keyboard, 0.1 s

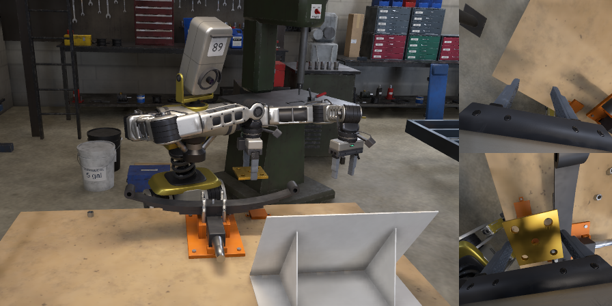R 87 530 1348, 1 100 -1, 20 -1 -98, 96. L 407 539 1374, 0 100 0, -88 0 -48, 64. Base. Camera 720, 1 33 94, 100 -3 0

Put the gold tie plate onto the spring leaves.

R> a21 f3 s16 x10
